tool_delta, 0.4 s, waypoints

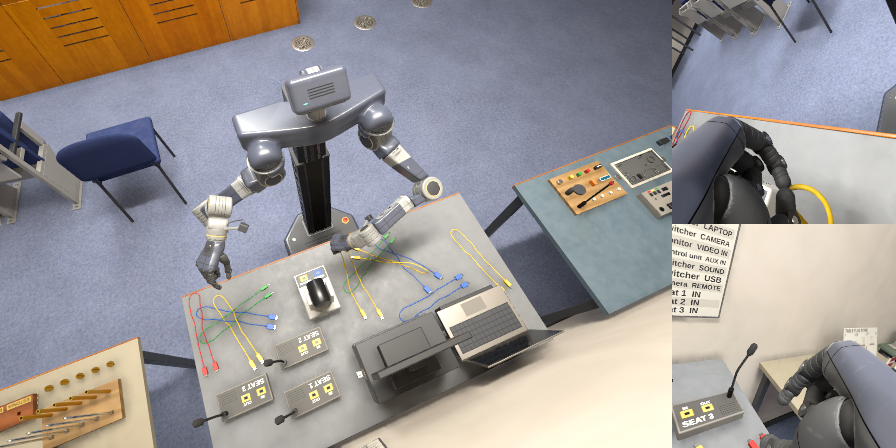R -356 1045 294, 16 88 -44, -43 -34 -83, 17, tips 15 24 124, 15 69 125, 6 43 75, -10 41 66, -21 39 59. L 17 1365 522, -3 99 -14, 94 -2 -34, 0, tips 18 -39 107, 20 -53 108, 6 -45 63, -10 -43 56, -22 -42 51. Base. Camera 1477, 0 90 43, 100 0 0

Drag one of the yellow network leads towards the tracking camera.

R501500500500500500501t500500500i499500500m500501500r500499500l499500501 L549453570502515500501t500491495i501508495m500501501r500500500l501501500
